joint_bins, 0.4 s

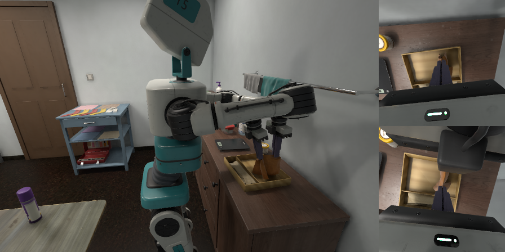R joints 101 13 -109 105 -101 71 -88, 447 -3 133, 29 1 -96, 5 -100 0, 2. L joints 80 6 -80 68 -107 93 64, 536 1 132, 7 0 -100, 6 -100 0, 3. Torso joints 398. Base. Camera -10 -725 588, 14 93 -35, 99 -15 -2

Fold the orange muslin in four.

130 131 129 130 129 129 126 3 130 125 128 127 128 129 129 0 128 128 128 128
